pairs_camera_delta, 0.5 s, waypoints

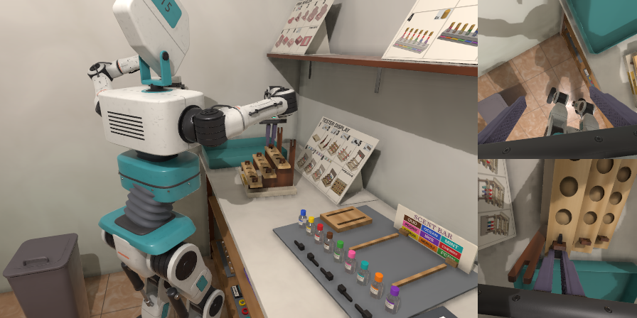R 153 -77 1454, -2 84 54, -99 6 -13, 13. L -325 -217 1383, 1 93 36, 100 2 -8, 128. Base. Camera 1407, -1 -93 -36

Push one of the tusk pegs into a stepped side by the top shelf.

R: position x=+0 y=+2 z=+1 rotation rx=-0.2 ry=+0.0 rz=+0.1 grip=-13 | L: position x=+0 y=+0 z=+0 | base forward=+0 left=+0 turn_left=+0.0
